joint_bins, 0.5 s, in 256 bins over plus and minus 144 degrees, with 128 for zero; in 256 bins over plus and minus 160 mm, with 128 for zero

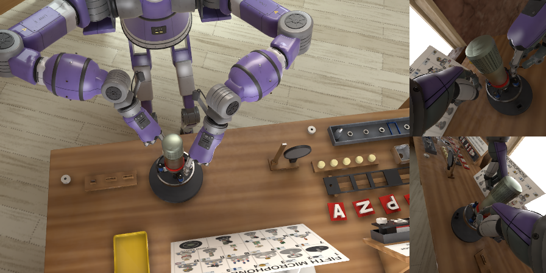R joints 135 47 -108 124 74 -56 46, 458 -75 151, -8 -7 -99, 79 60 -11, 0, tips 33 78 95, 29 110 121, 5 40 64, -10 38 59. L joints 130 38 -102 99 86 -56 25, 556 67 169, -9 7 -99, -77 62 11, 0, tips 33 -78 94, 29 -110 121, 5 -41 64, -10 -37 59. Torso joints 407. Base. Camera 988 -22 1147, -45 10 -89, 17 99 3

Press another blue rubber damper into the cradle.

127 128 127 128 127 129 127 0 128 128 128 128 128 128 128 128 128 128 128 128 120 121 137 107 148 119 76 0 128 128 128 128 128 128 128 128 128 128 128 128 127 128 128 128
